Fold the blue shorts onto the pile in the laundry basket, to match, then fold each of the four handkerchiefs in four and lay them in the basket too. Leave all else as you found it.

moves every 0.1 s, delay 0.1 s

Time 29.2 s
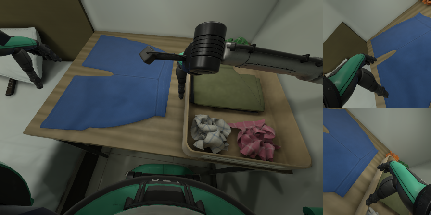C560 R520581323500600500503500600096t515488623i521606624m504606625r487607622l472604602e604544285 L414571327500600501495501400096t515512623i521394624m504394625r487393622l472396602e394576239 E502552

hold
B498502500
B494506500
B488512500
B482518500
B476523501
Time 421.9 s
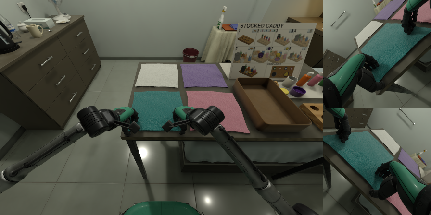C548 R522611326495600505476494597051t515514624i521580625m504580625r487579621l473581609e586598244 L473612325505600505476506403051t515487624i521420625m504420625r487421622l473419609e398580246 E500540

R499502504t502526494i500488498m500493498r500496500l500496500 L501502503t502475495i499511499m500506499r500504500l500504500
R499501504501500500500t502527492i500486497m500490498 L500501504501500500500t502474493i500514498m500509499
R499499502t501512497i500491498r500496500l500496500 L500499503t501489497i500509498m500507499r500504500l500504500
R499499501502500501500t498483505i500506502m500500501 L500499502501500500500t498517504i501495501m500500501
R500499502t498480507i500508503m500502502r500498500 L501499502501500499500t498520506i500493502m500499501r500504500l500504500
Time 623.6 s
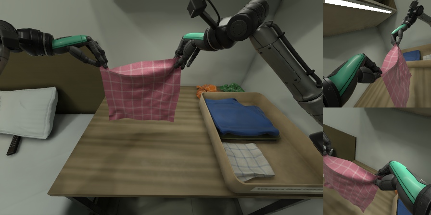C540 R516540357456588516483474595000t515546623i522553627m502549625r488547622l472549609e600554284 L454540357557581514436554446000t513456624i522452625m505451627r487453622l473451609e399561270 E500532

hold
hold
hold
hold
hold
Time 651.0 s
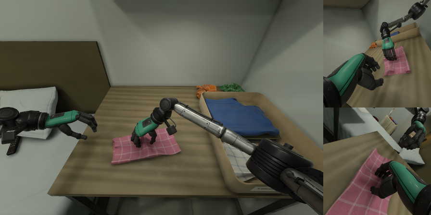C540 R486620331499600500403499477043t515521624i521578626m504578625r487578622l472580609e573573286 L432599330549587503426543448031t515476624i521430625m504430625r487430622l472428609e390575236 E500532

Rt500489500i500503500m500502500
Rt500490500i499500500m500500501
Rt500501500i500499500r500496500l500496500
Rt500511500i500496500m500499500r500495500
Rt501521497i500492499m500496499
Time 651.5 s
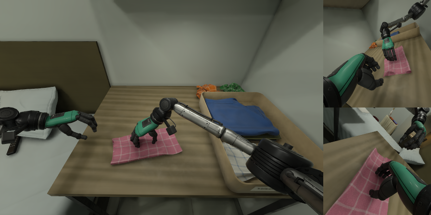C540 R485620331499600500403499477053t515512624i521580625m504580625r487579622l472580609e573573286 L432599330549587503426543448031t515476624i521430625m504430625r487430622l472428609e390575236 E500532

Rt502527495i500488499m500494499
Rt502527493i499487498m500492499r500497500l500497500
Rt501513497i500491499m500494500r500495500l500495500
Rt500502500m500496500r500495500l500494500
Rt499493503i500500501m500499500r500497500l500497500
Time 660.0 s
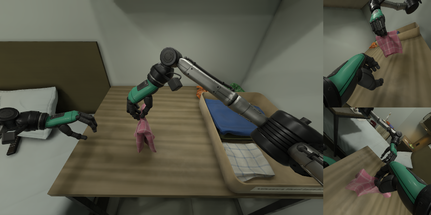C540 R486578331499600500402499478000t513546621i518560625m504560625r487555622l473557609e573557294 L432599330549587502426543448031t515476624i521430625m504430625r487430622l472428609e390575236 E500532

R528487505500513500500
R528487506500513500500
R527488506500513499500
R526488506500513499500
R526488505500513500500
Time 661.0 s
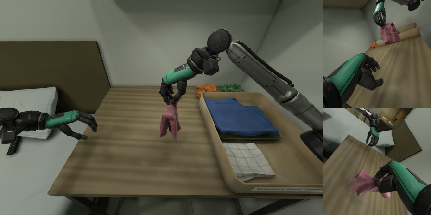C540 R515565338500600500404500526000t513546621i518560625m504561625r487555622l473557609e596553287 L432599330549587502426543448031t515476624i521430625m504430625r487430622l472428609e390575236 E500532

R534497508500515500500
R535497508500515500500
R534497508500514500500
R533497508500514500500
R534498508500515499500
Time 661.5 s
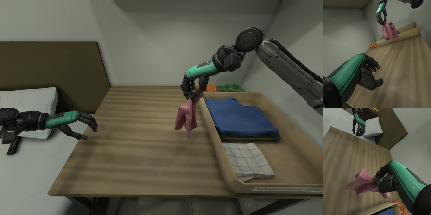C540 R532564343499600500414499551000t513546621i518560625m504561625r487555622l473557609e607552279 L432599330549587502426543448031t515476624i521430625m504430625r487430622l472428609e390575236 E500532

R534498508500515499500
R534497508500515500500
R534497509500514500500
R534497509500514499500
R534498508500515499500
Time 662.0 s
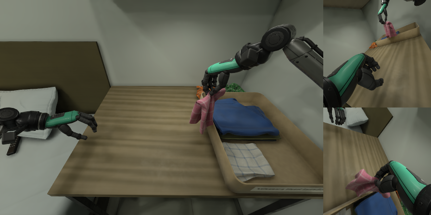C540 R550563348500600500431500572000t513546620i518560625m504561625r487555622l473557609e615551272 L432599330549587503426543448031t515476624i521430625m504430625r487430622l472428609e390575236 E500532

R534498508500515500500e512492487
R533497508500515500500
R534497508500515500500
R534497508500514499500
R536499507500513499500l500499500
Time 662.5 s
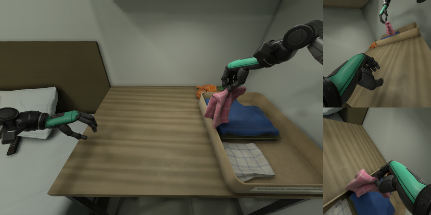C540 R569562352500600500453500588000t513546620i518560625m504561625r487555622l473557609e621547265 L432599330549587503426543448031t515476624i521430625m504430625r487430622l472428609e390575236 E500532

R539500507500513499500
R540501506500512500500
R540500506500512500500
R540500506501512500500
R540501507501512499500
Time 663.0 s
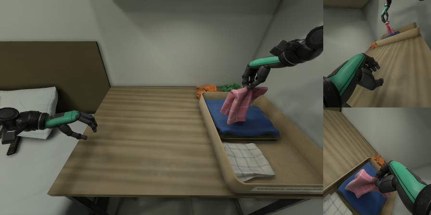C540 R589562356500600499475500597000t513546621i518559625m504561625r487555622l473556609e624546260 L432599330549587503426543448031t515476624i521430625m504430625r487430622l472428609e390575236 E500532

R540501507500511499500
R540501506500511500500
R540500506500512500500
R539501505500511499500
R533505502500507499500
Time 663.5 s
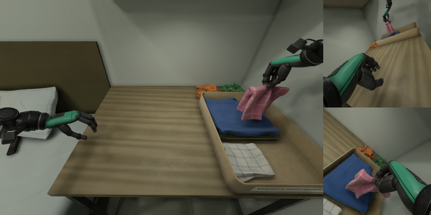C540 R610562360500600500496500600000t512546621i518559625m504561625r487555622l473556609e625544258 L432599330549587503426543448031t515476624i521430625m504430625r487430622l472428609e390575236 E500532

R527510499
R524513497
R521512497e504498490
R513507498
R505502499
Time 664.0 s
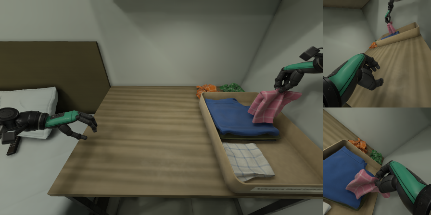C540 R624568359500600499500501600000t512546621i518559625m504561625r487555622l473556609e627544255 L432599330549587502426543448031t515476624i521430625m504430625r487430622l472428609e390575236 E500532

hold
hold
hold
hold
hold
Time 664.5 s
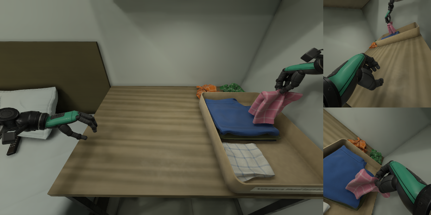C540 R624568359500600500500500600000t512546621i518559625m504561625r487555622l473556609e627544254 L432599330549587502426543448031t515476624i521430625m504430625r487430622l472428609e390575236 E500532

hold
hold
hold
hold
hold
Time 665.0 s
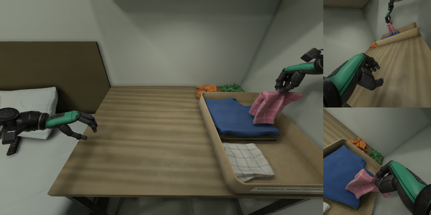C540 R624568359500600500500500600000t512546621i518559625m504561625r487555622l473556609e627544254 L432599330549587502426543448031t515476624i521430625m504430625r487430622l472428609e390575236 E500532

hold
hold
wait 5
R500506493
R500512487
R500515483
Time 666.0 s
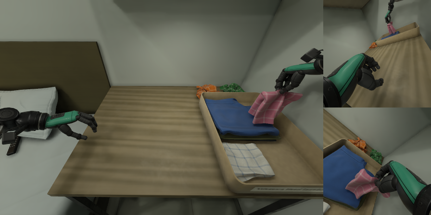C540 R624569358500600500500500600000t512546621i518559625m504561625r487555622l473556609e628544253 L432599330549587502426543448031t515476624i521430625m504430625r487430622l472428609e390575236 E500532

R499515483
R499515484
R500515484
R500516481
R500517478498500500500
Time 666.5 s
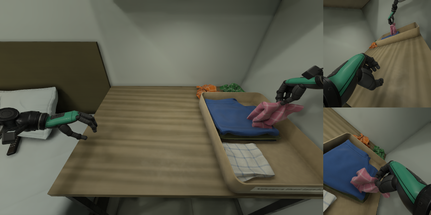C540 R624578350500600500500500600000t512546621i518559625m504561625r487555622l473556609e632541242 L432599330549587502426543448031t515476624i521430625m504430625r487430622l472428609e390575236 E500532

R500517477497500501500
R500516477497500501500
R500516477498500500500
R500517477498500500500
R500516479498500500500
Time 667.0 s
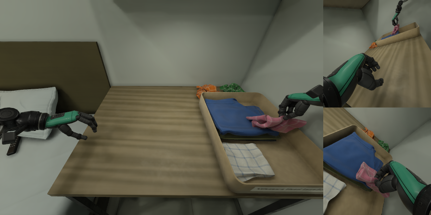C540 R624587338500600496500504600000t512546621i518559625m504561625r487555622l473556609e633532231 L432599330549587502426543448031t515476624i521430625m504430625r487430622l472428609e390575236 E500532

R500515481498500500500
R500514482497500500500
R500514483
R499514483498500501500
R500514482498500500500
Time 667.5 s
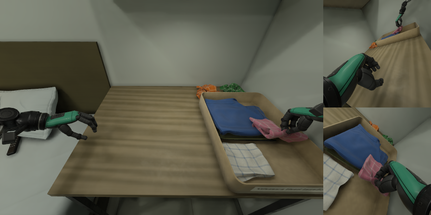C540 R624595328500600493500507600000t512546621i518559625m504561625r487555622l473556609e633525225 L432599330549587502426543448031t515476624i521430625m504430625r487430622l472428609e390575236 E500532

R500514482498500500500
R500515482498500500500
R500514483497500500500
R500514484497500500500
R500514484497500500500
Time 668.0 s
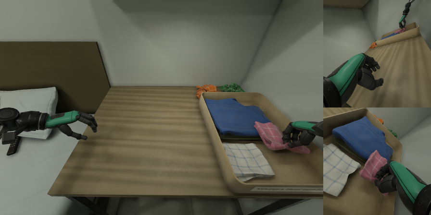C540 R624603318500599489500511599000t512546621i518559625m504561625r487555622l473556609e632521221 L432599330549587502426543448031t515476624i521430625m504430625r487430622l472428609e390575236 E500532

R500515483497500500500
R500515483497500500500
R500514484497500500500
R500512487
R500511488
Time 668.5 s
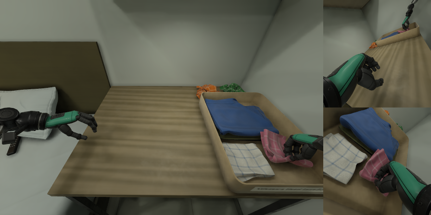C540 R624611310500599484500516599000t512546621i518559625m504561625r487555622l473556609e632518220 L432599330549587502426543448031t515476624i521430625m504430625r487430622l472428609e390575236 E500532

R500510489
R500509490
R500506494
hold
hold
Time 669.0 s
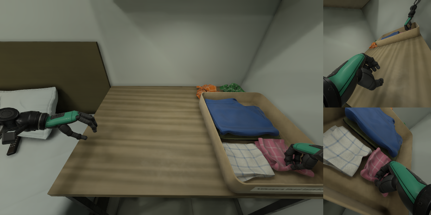C540 R624616304500599483500517599000t512546621i518559625m504561625r487555622l473556609e631517219 L432599330549587502426543448031t515476624i521430625m504430625r487430622l472428609e390575236 E500532

hold
R500501498496500500500
R500501496492500500500t506523488i502483493m500490495
R500501496t505517492i502486495m500492497
R500500496498500500500t505515494i501487496
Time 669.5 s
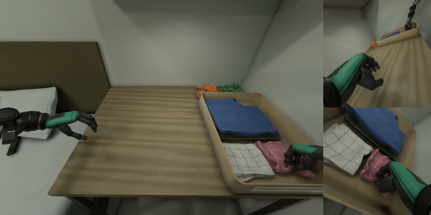C540 R624616303500597477500523597000t513546621i520559625m504561625r487555622l473556609e632518220 L432599330549587502426543448031t515476624i521430625m504430625r487430622l472428609e390575236 E500532

R500499496t503509497i500490497m501494498r500501500l500502500
R500499497t502497501i500497499m501498499r500504500l500505500
R500500497t501486503i500504500m500503500r500508500l499508500
R500500497t500487503i500502501m500501500r500505500l500505500
R500500497t500484502i500508501m500507500r500508500l500507500
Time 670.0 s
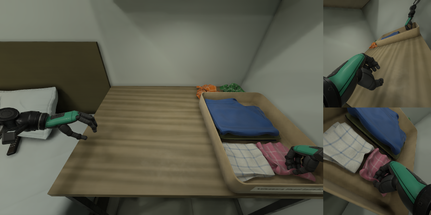C540 R624616301500597476500524597006t515539623i521559625m504560625r487560622l472562609e631517219 L432599330549587502426543448031t515476624i521430625m504430625r487430622l472428609e390575236 E500532

R500499497t500492500m500505500
R500496497
R499492497t500499500e498497494
R499490497e498497493
R500490497
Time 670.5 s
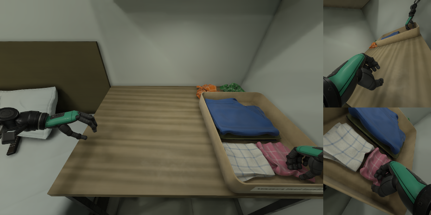C540 R624614300500597476500524597023t515528624i521566626m504566625r487567622l473568609e631515217 L432599330549587502426543448031t515476624i521430625m504430625r487430622l472428609e390575236 E500532

R501490497
R500489498t500499500m500501500l500501500
R499482501
R499475503i500501500m500501500r500501500l500502500
R499471504t500499500
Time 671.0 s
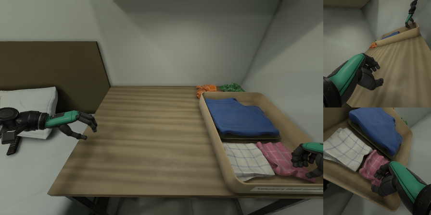C540 R624607299500597476500524597024t515527624i521566626m504567625r487567622l473569609e629512214 L432599330549587502426543448031t515476624i521430625m504430625r487430622l472428609e390575236 E500532

R498470506t500498500i500502500m500501500r500502500l500502500
R496470511503500500500
R494470516505500500500t500498500i500502500m500502500r500502500l500502500
R493470518507500500500
R493471518507500500500t500499500i500502500m500502500r500502500l500502500
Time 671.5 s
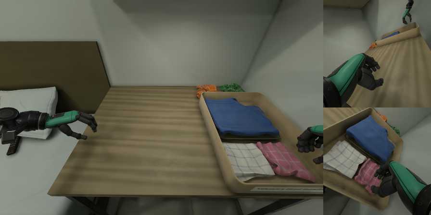C540 R622591305500598481500519598029t515525624i521568626m504568625r487569622l473571609e628509211 L432599330549587502426543448031t515476624i521430625m504430625r487430622l472428609e390575236 E500532

R493471519507500501500t500499500
R493473518507500501500
R496483511
hold
R500499500
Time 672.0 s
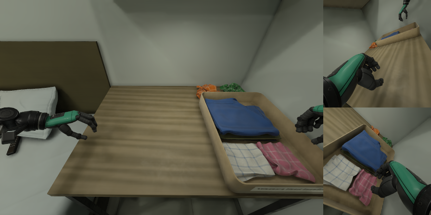C540 R619579313500600491500509600031t515524624i521570626m504570625r487571622l473573609e628510211 L432599330549587502426543448031t515476624i521430625m504430625r487430622l472428609e390575236 E500532

hold
E500502
E500519
E500549
E500582
E500604
E500607
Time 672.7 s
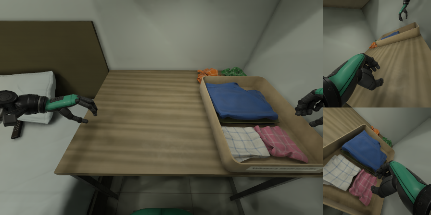C549 R619576315500600491500509600031t515524624i521570626m504570625r487571622l473573609e628507213 L432596332549587502426543448031t515476624i521430625m504430625r487430622l472428609e390572238 E500541

E500589
E500556
hold
hold
hold
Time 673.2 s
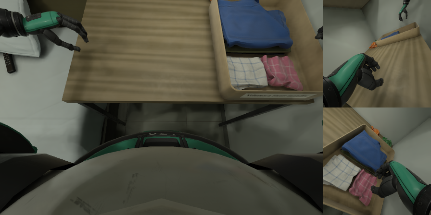C573 R620569322500600491500509600031t515524624i521570626m504570625r487571622l473573609e628501220 L432590340549587502426543448031t515476624i521430625m504430625r487430622l472428609e390566246 E500565

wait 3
E500497
E500479
E500448
E500415
E500394
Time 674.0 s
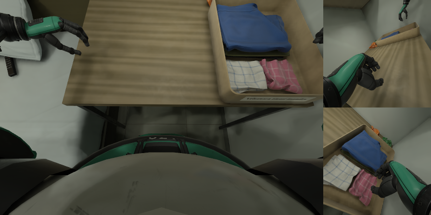C570 R619570321500600491500509600031t515524624i521570626m504570625r487571622l473573609e628501218 L432590339549587502426543448031t515476624i521430625m504430625r487430622l472428609e390567245 E500562

E500394
E500414
E500447
hold
hold
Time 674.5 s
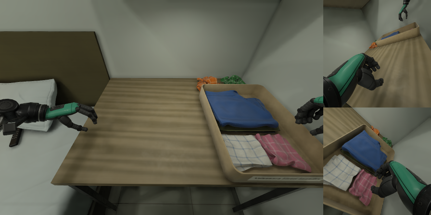C542 R619578313500600491500509600031t515524624i521570626m504570625r487571622l473573609e628509211 L432598330549587502426543448031t515476624i521430625m504430625r487430622l472428609e390575236 E500534

hold
hold
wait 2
B501500501
B507498507
B516495517
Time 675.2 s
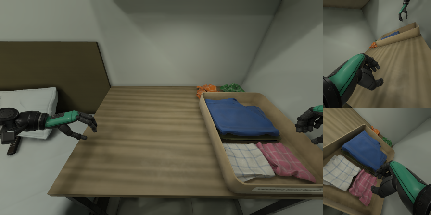C540 R619579313500600491500509600031t515524624i521570626m504570625r487571622l473573609e628510211 L432599330549587503426543448031t515476624i521430625m504430625r487430622l472428609e390575236 E500532

B526493527
B533492533
B536491536
B534492536
B530493532
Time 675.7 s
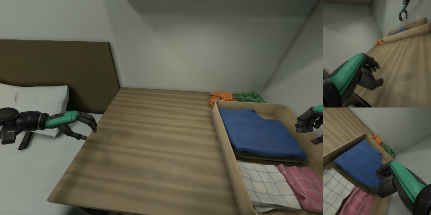C540 R619579313500600491500509600031t515524624i521570626m504570625r487571622l473573609e627510206 L432599330549587502426543448031t515476624i521430625m504430625r487430622l472428609e390575235 E500532

B523494524
B513496514
hold
hold
hold
